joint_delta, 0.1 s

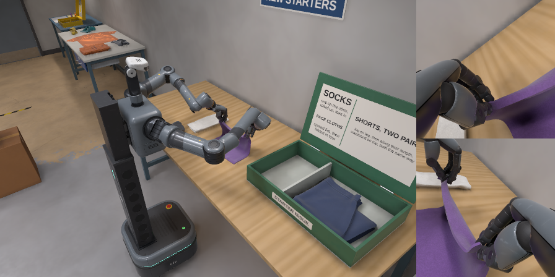R joints 45 77 -38 95 121 -64 -24, 576 -258 129, -20 29 -93, 65 76 10, 0, tips 14 35 123, 24 49 125, 6 49 125, -13 48 121. L joints 94 42 -91 117 53 -82 109, 545 -40 130, 6 1 -100, -99 -12 -6, 0, tips 17 -46 120, 25 -59 125, 6 -57 124, -13 -51 121. Torso joints 571. Base. Camera -310 -1376 1076, 40 72 -56, 85 -52 -6

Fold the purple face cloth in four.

R462526523531529512443500t509538479i498475487m500486492r500500500 L506494484532478475542500t506471483i498525488m500511494r500499500 T499 B500500500
